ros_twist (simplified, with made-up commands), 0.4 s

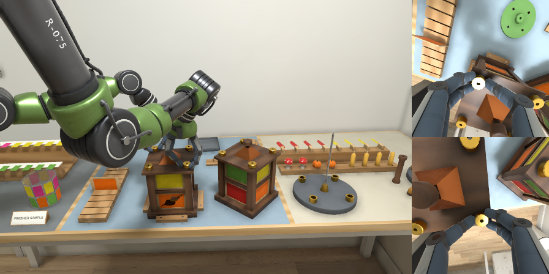R 495 -93 192, 3 -4 -100, 62 -79 5, 16, tips 0 -17 144, 12 16 146, -12 16 146. L 512 66 192, -4 3 -100, 82 -56 -5, 15, tips 0 15 144, 12 -16 146, -12 -16 146. Base. Camera -35 -636 624, 69 59 -42, 64 -77 -4

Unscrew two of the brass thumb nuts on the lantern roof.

right_twist: {linear: {x: 0.000, y: 0.002, z: 0.004}, angular: {x: 0.01, y: 0.00, z: -0.81}}
right_gripper: {position: 0.021}
right_thumb: {thumb_x: 0.000, thumb_y: -0.035, thumb_z: 0.010}
right_index: {index_x: 0.000, index_y: 0.030, index_z: 0.008}
right_middle: {middle_x: 0.000, middle_y: 0.033, middle_z: 0.010}
left_twist: {linear: {x: 0.000, y: -0.002, z: 0.005}, angular: {x: -0.02, y: 0.00, z: -0.80}}
left_gripper: {position: 0.020}
left_thumb: {thumb_x: 0.000, thumb_y: 0.043, thumb_z: 0.015}
left_index: {index_x: 0.000, index_y: -0.035, index_z: 0.010}
left_middle: {middle_x: 0.000, middle_y: -0.039, middle_z: 0.011}
cmd_vel: {linear: {x: 0.000, y: 0.000}, angular: {z: 0.000}}
